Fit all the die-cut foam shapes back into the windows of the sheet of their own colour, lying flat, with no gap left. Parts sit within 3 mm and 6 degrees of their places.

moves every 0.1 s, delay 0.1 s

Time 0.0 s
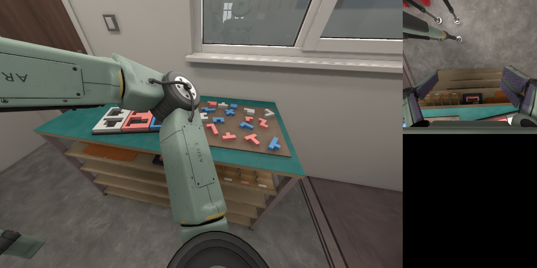C541 R430560262500600500404500527120e486537322 E516541

hold
R500497500
R500490500e500491500
R500482500e500482500
R500476500e500476500
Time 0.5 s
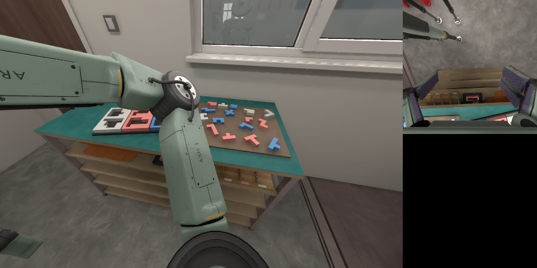C541 R430560262500600500404500527120e486537321 E516541

R500475500e500476499
R500476500e500477499
R500484500e500482501
R500492500e500489502
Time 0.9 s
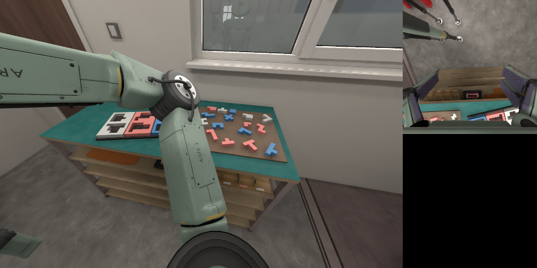C541 R430559262500600500404500527120e486537321 E516541

hold
hold
hold
hold
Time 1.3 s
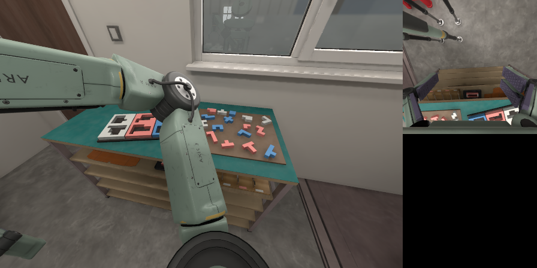C541 R430561262500600500404500527120e486537322 E516541

hold
B504504501
B512509501
B521516502
B528523503
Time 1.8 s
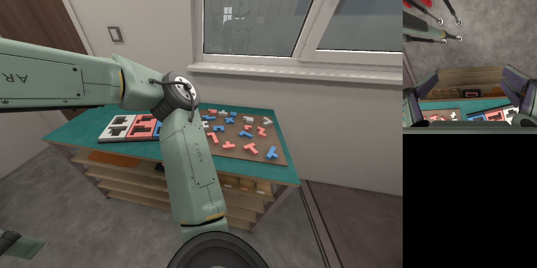C541 R430560262500600501404500527120e487537321 E516541

B535529505
B540534506
B546537506
B549540506
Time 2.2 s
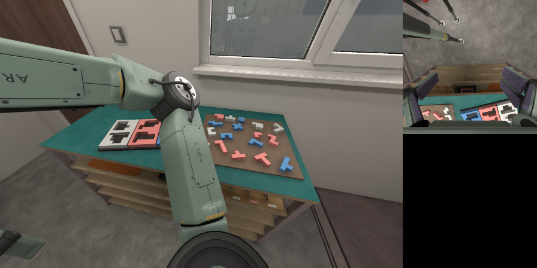C541 R430560262500600501404500527120e486537322 E516541

B551542506
B553544507
B554544507
B553543507
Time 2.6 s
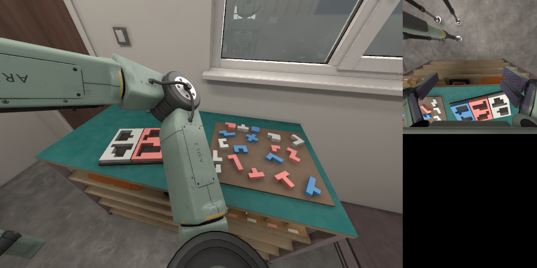C541 R430560262500600500404500527120e486537322 E516541

B550541506
B547539506
B542534505
B537530505
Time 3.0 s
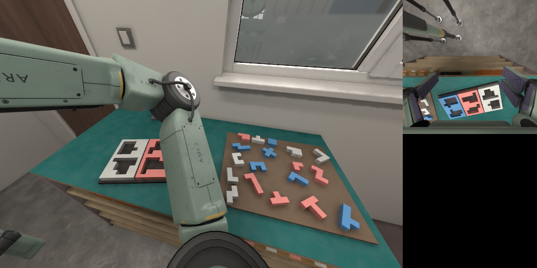C541 R430561262500600500404500527120e486537322 E516541

B530525504
B523519503
B514512501
B507505501
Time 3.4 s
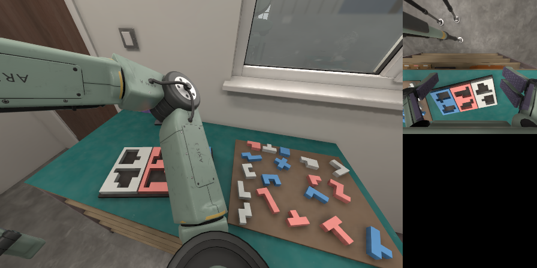C541 R430561262500600500404500527120e486537322 E516541

hold
hold
hold
hold
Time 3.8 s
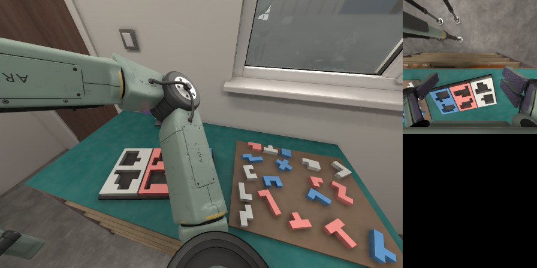C541 R430560262500600500404500527120e486537322 E516541

E499501
E485509
E461522
E440534
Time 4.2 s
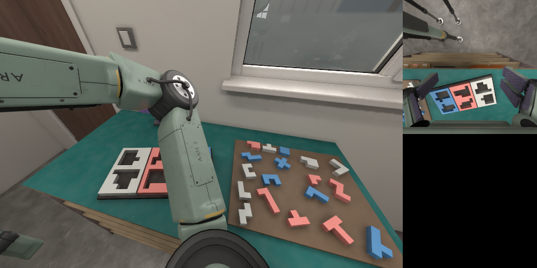C543 R428560259500600500403500523120e482537321 E513543

E437536
E455526
hold
hold
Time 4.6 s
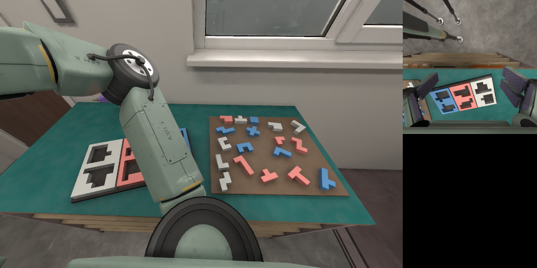C550 R423557244500600500400500502120e463534316 E501550

hold
hold
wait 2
R498502510500501500460
R496505521500503500460
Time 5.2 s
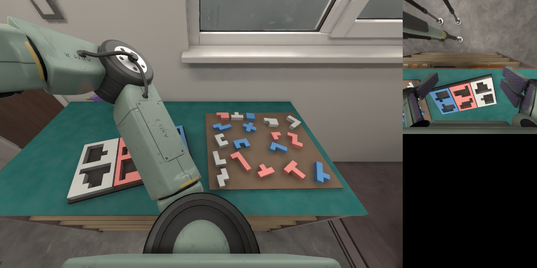C550 R423557245500600501400500501119e462534317 E500550

R497509537500505500460
R501512548500506500461e538510523
R508513556500506500500e559502524
R515514559500507500500e566502521
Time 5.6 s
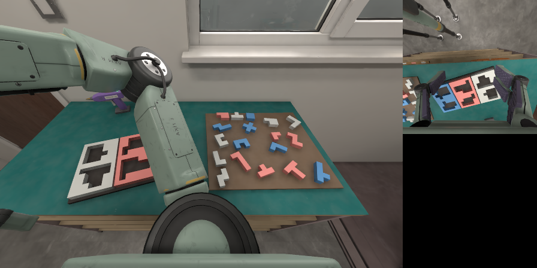C550 R423562263500600500400500509089e477539325 E500550

R521514558500507500500e568504516
R525514557500507500500e570503510
R531515557501508500500e570506505
R534515554501508500500e568508500
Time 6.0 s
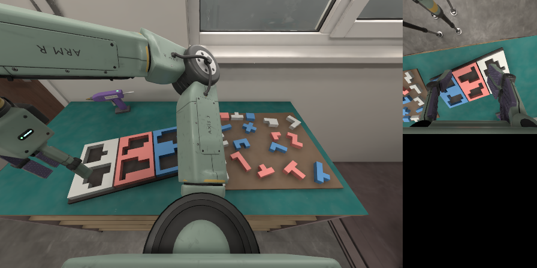C550 R434568287500600500402500519075e505541330 E500550

R537515550501507500500e566509494
R541514547501507500500e568504486
R544514543501507500500e566503480
R547514541501508499500e564503475
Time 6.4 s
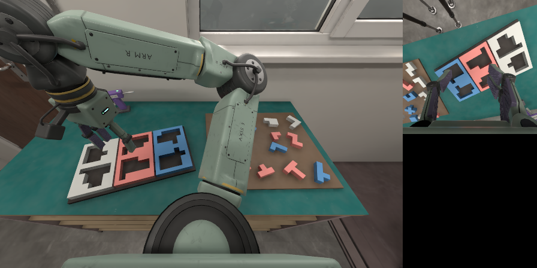C550 R450574306499600500404499529075e533544325 E500550

R551515539500508499500e563501467
R553514536500508500500e559505465
R555514531501507500500e555504460
R557515527501507499500e550508460
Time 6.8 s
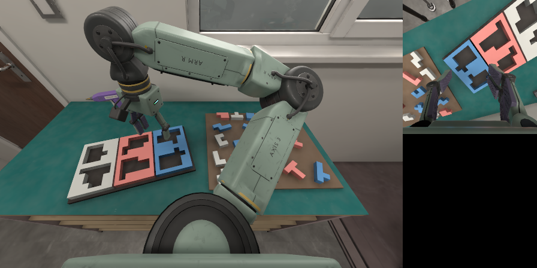C550 R472580321499600500408499539075e558546311 E500550

R558514522501507499500e545503454
R559514519500508500500e541506453
R561514515500508500500e537501447
R561515512500507499500e532504448
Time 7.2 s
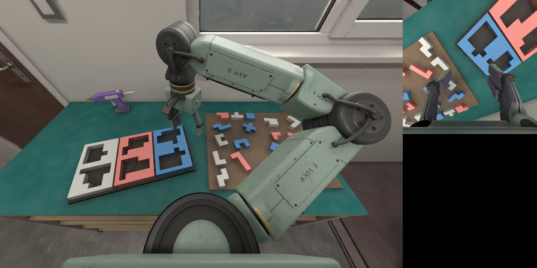C550 R496586329499600500413499549075e575549292 E500550

R563515508501507499500e527499443
R563515505501508499500e523503445
R564514501500508499500e520509449
R563515498500508499500e516509449
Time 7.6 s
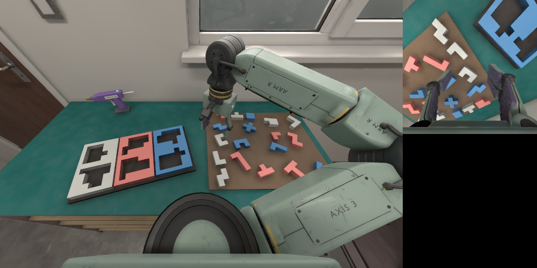C550 R522592331500600500418500558075e586551270 E500550

R564515495500507500500e511504447
R562514492500507499500e508506451
R562514489500508499500e507513455
R562515487500508499500e503507455
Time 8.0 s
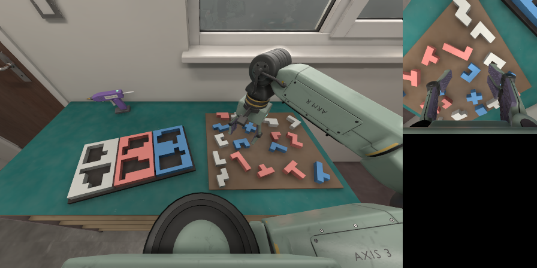C550 R548598328499600500425500566075e590555249 E500550

R561515484500507499500e498499455
R561515481500507499500e497502458
R559513479500508499500e497509463
R558512477500508499500
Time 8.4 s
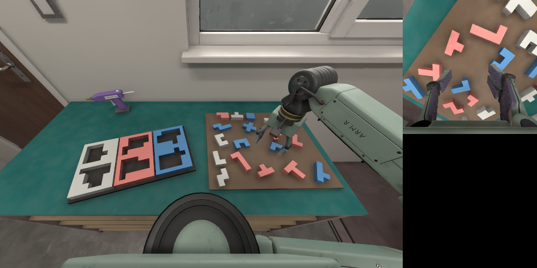C550 R572604320500600500432500574075e589557232 E500550

R551510473500507499500
R543509471500506499500
R530509473500505499500
R519509476500504500500
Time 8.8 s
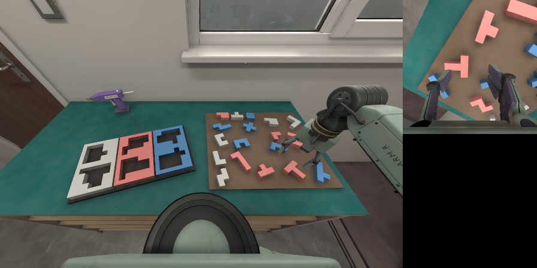C550 R590608309500600500439500579075e586561219 E500550

R510508482
R505506489
R502504495500501499500
hold
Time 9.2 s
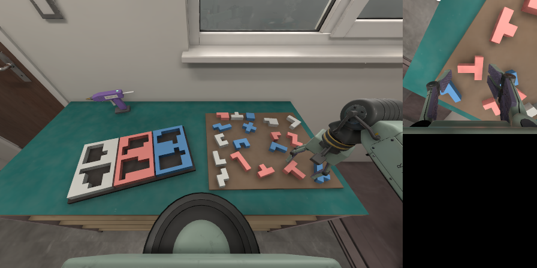C550 R593611303500600500441500581075e585563214 E500550

hold
hold
R500507502
R500514504499499500500
R500518504
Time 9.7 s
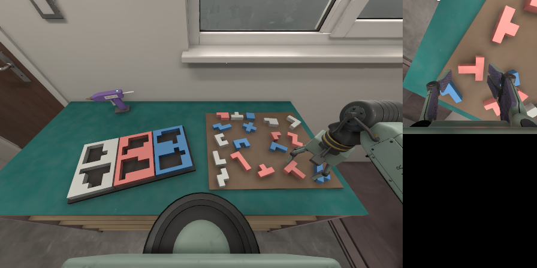C550 R594612304500600500442500581075e585563214 E500550

R501516502
R500513500
R500509500
hold
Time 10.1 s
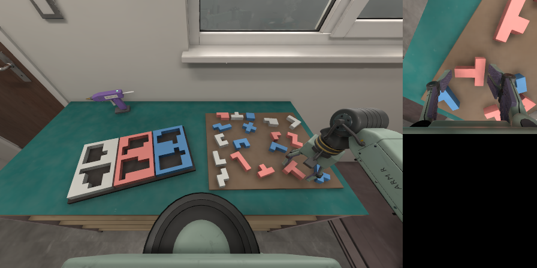C550 R594619305500600499441501581075e586567215 E500550

hold
hold
R500500500500500501474
hold
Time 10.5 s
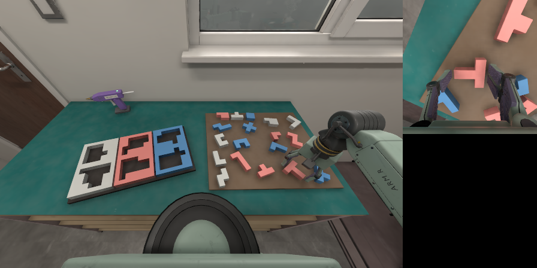C550 R594620305500600499441501581075e586567215 E500550

hold
hold
hold
hold
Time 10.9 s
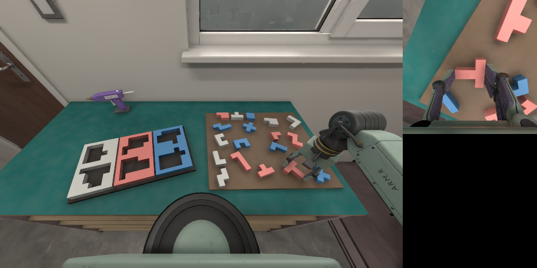C550 R594619305499600499441500581060e586567215 E500550

hold
hold
hold
R500500500500500500497
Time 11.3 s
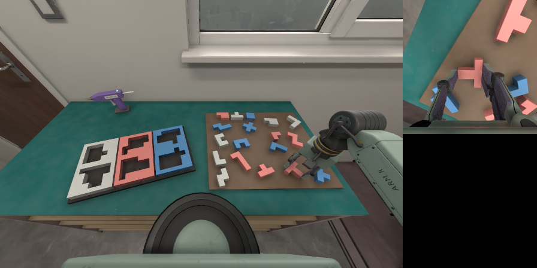C550 R594619305499600500441500581050e586567215 E500550

hold
hold
R500501500500500499490
hold
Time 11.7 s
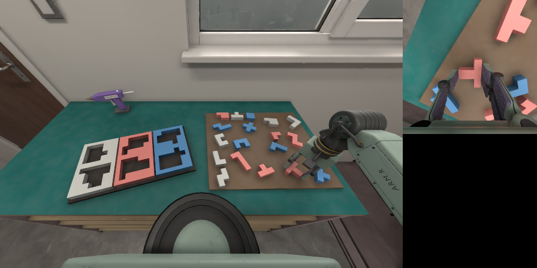C550 R593619305500600500441500581047e586567215 E500550

R501501500500500500505
hold
R500501500500500500506
hold
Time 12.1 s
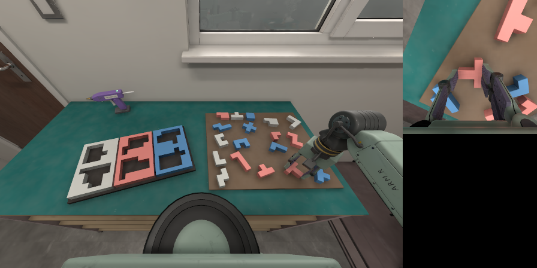C550 R594620305500600500441500581052e586567215 E500550

hold
hold
hold
hold
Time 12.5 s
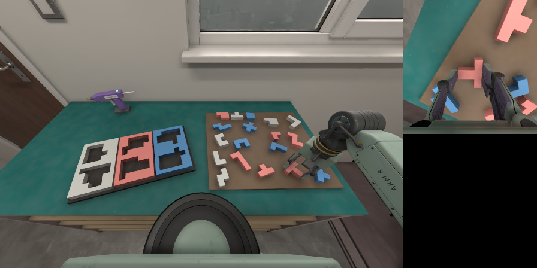C550 R594620305500600500441500581049e586567215 E500550

hold
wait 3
R500492500
R500483500
R497477501500499500500
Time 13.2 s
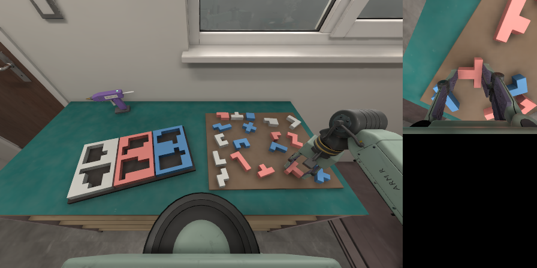C550 R593618305500600500441500581049e586567215 E500550

R492477503500498500500
R480480507500496500500
R469483512500493500500
R457487517500490500500
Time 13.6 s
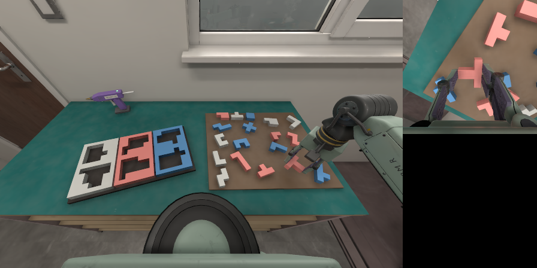C550 R588609307500600500438500578049e586562217 E500550

R447491521500488501500
R441495523500487501500
R438498523500487500500
R436500522500486500500e505488542
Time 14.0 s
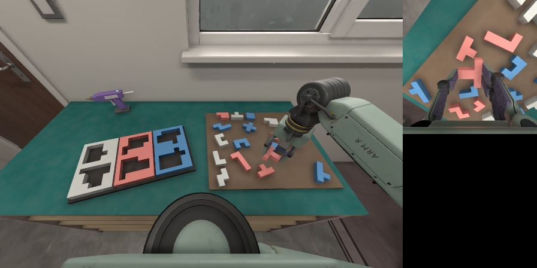C550 R563605316500600500424500565049e589557231 E500550

R434500520500486501500
R434500518500486501500
R434500515500486501500
R433500512500486501500
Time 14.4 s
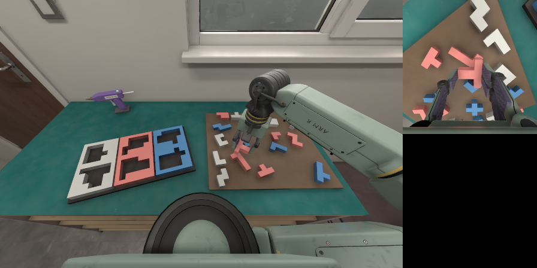C550 R536606324501600499412501548049e589553251 E500550

R434499508500486501500
R432500505501486501500e484486556
R430500502501485501500e478484558
R433500498500486501500e474487557
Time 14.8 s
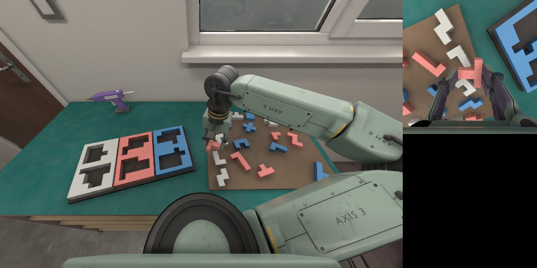C550 R508606326501600500404501529049e582547275 E500550

R434500495500486501500e472504563
R432500491500486501500e466506564
R434500488500486501500
R434499484500486501500e452496555
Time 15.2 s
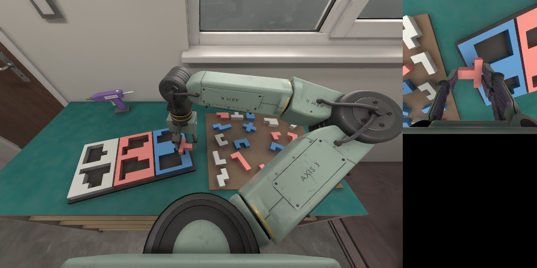C550 R481605323501600500400501510049e568546300 E500550

R434500481500486501500e447506556
R435502478500486501500e441506551
R436503477500486501500e438498541
R442504477500487501500e439496532
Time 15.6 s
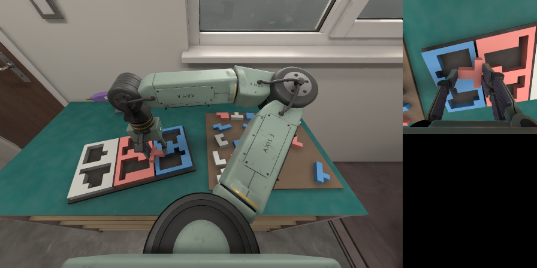C550 R454606314501600500401501490049e544546321 E500550

R448506479500489501500e442511530
R458508483500491501500e452517524
R469509487500493501500
R480507492500495501500
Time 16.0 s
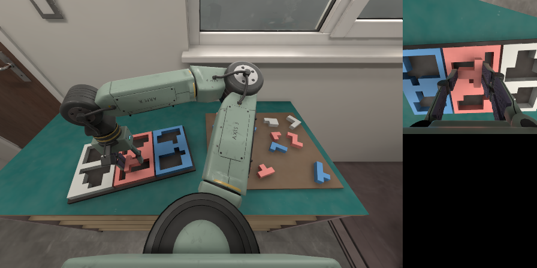C550 R436609307501600500403501476049e523549330 E500550

R488505495500497501500
R494503498
hold
hold
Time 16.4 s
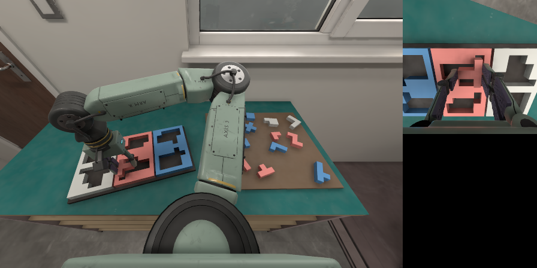C550 R433610306500600500404500474049e520549332 E500550

hold
hold
R498503500500500499500
R496506499
R496507499500501499500
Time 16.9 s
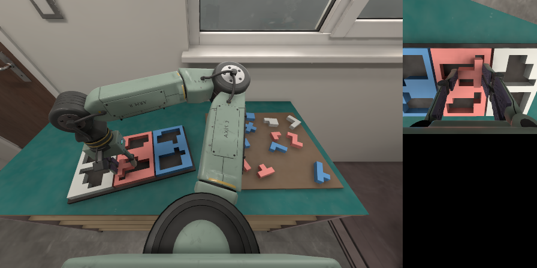C550 R432611306501600500404501474049e518550332 E500550

R498507499
R500507499500500500500
R501508499
R501509499
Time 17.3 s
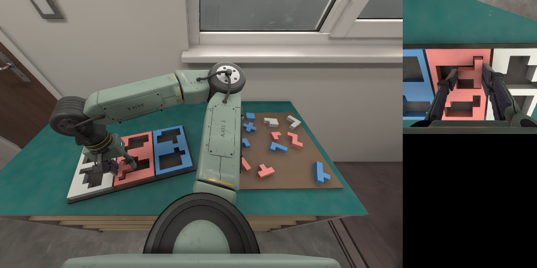C550 R432614305501600500403501474049e517551332 E500550

R500509499
R500505499
hold
hold
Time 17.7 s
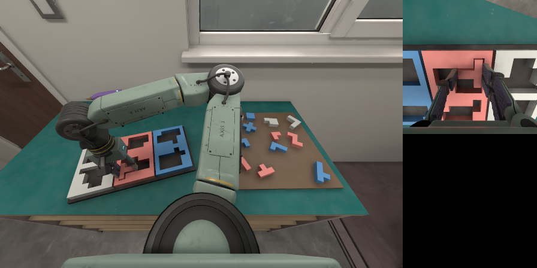C550 R432617305501600500403501474049e517552333 E500550

hold
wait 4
R501500500500500500523
hold
hold
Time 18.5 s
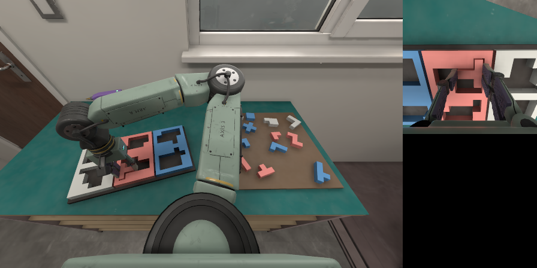C550 R432617305501600500403501474053e518552333 E500550

hold
hold
hold
hold
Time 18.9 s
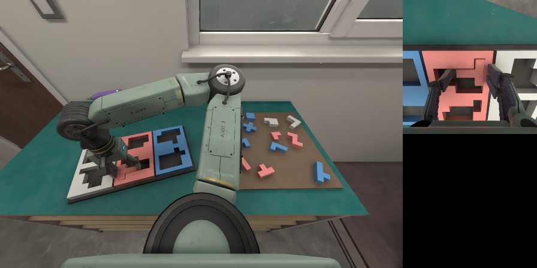C550 R432617305501600500403501474072e518552333 E500550

hold
R500499500
R503494501500501500500
R507487503500503500481
R517483506500506500500
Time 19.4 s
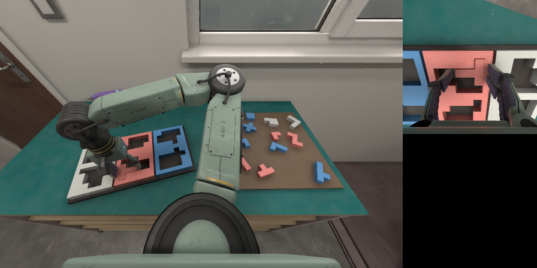C550 R433615305501600500403501475072e519551332 E500550

R528482511500509500500
R541484516500513500500
R551486521499517500500
R558490523499519500500
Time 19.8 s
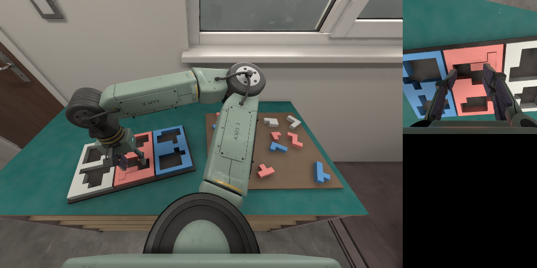C550 R443609309501600501401501486053e531549328 E500550

R561494524500520499500
R563497524500521499500
R564499524500521499500
R565500523500521499500
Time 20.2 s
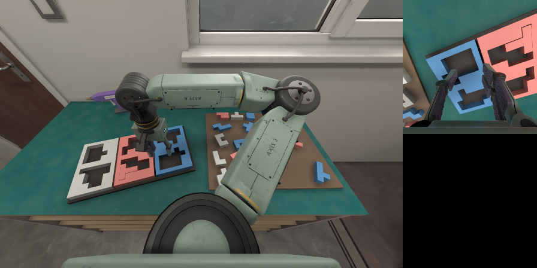C550 R471605320500600500402500518053e564553309 E500550

R564500521500521499500
R564500520500521499500
R564501520500521499500
R564501518500521499500e526505452
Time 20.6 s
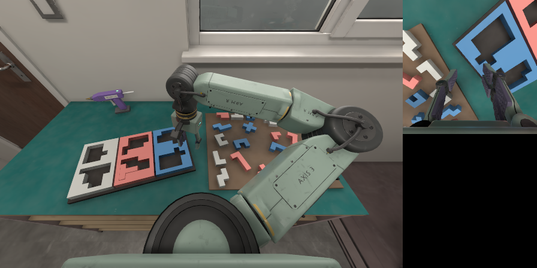C550 R497605328500600499411500546053e580558288 E500550

R566500517500521499500
R568500516500521499500
R566500516500521499500e513502461
R566501515500521499500e507487462
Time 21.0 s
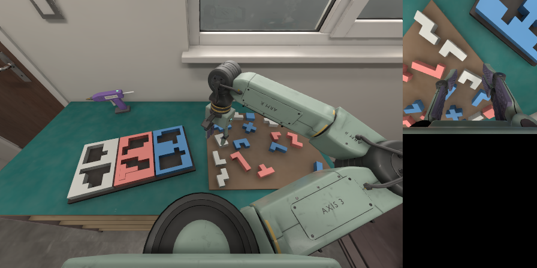C550 R521606334500600499426500568053e587560274 E500550

R567500514501521499500e504485465
R566500513501520499500e503492473
R567500514501521499500e503500480
R566502513500521499500
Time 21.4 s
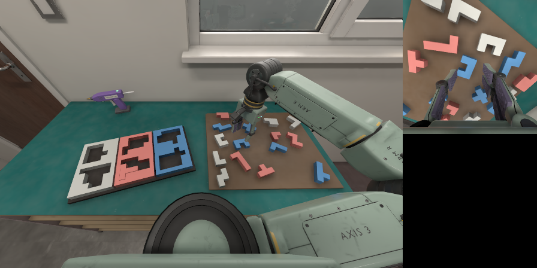C550 R551606340500600499452501588053e589557258 E500550

R565504512500521499500
R562506512500519499500
R556508511501517499500
R545509510501514499500
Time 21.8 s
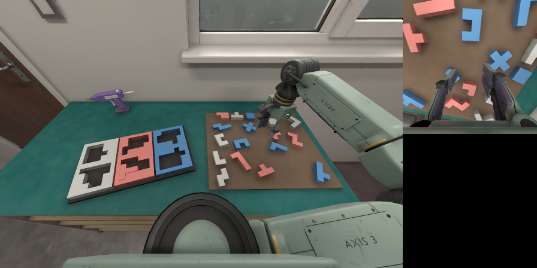C550 R577607345499600499479501598053e590559256 E500550

R533509507500511499500
R521508506500507499500
R513507504500504499500
hold
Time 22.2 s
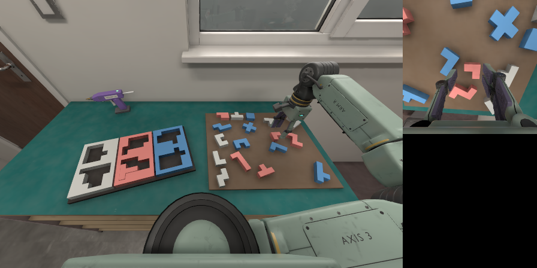C550 R589610347500600499492501600053e590560257 E500550

R501501501
hold
hold
R499507502501500500500
